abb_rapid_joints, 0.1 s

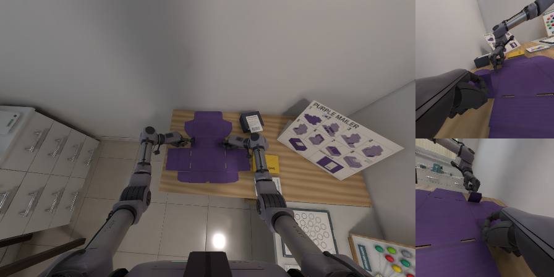R joints 16 3 66 58 -73 -61, 481 -121 1, -15 39 -91, 60 77 23, 0, tips 33 78 95, 26 106 123, 5 40 64, -11 37 59, -27 36 54. L joints 21 8 61 67 -80 -71, 493 153 26, -14 -43 -89, -47 82 -32, 0, tips 33 -78 95, 27 -115 120, 5 -41 64, -11 -38 59, -27 -36 54. Torso joints 569. Base. Head 0 69. Camera 216 0 856, 36 0 -93, 0 -100 0
T_ROB_R: MoveAbsJ [16.1,3.1,66.3,57.8,-72.9,-61.3], vmax, fine, tool0;
T_ROB_R: g_MoveTo 0.0;
T_ROB_R: Set_thumb [32.5,77.9,94.8];
T_ROB_R: Set_index [26.0,106.2,123.0];
T_ROB_R: Set_middle [5.0,40.0,63.7];
T_ROB_R: Set_ring [-11.2,37.2,58.7];
T_ROB_R: Set_little [-26.8,36.1,54.5];
T_ROB_L: MoveAbsJ [21.3,8.1,60.8,67.3,-79.9,-71.0], vmax, fine, tool0;
T_ROB_L: g_MoveTo 0.0;
T_ROB_L: Set_thumb [32.7,-77.7,94.6];
T_ROB_L: Set_index [26.9,-114.6,120.4];
T_ROB_L: Set_middle [5.0,-40.5,64.1];
T_ROB_L: Set_ring [-11.3,-37.8,58.6];
T_ROB_L: Set_little [-26.8,-36.1,54.5];
Set_torso [568.7];
Set_base [0.0,0.0,0.0];
Set_head [0.1,68.8];

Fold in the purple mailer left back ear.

T_ROB_R: MoveAbsJ [15.9,2.7,66.1,56.2,-73.1,-60.9], vmax, fine, tool0;
T_ROB_R: Set_thumb [32.7,78.4,95.0];
T_ROB_R: Set_index [25.0,93.3,125.8];
T_ROB_R: Set_middle [5.0,40.0,63.6];
T_ROB_R: Set_ring [-11.0,37.0,58.5];
T_ROB_R: Set_little [-26.6,36.2,54.4];
T_ROB_L: MoveAbsJ [20.9,5.1,60.4,62.6,-77.9,-71.0], vmax, fine, tool0;
T_ROB_L: g_MoveTo 0.4;
T_ROB_L: Set_thumb [32.7,-78.1,95.0];
T_ROB_L: Set_index [27.4,-117.3,116.5];
T_ROB_L: Set_middle [5.0,-40.5,64.0];
T_ROB_L: Set_ring [-11.0,-37.8,58.2];
T_ROB_L: Set_little [-26.6,-36.2,54.4];
Set_base [0.1,-0.1,0.0];
Set_head [0.0,68.8];
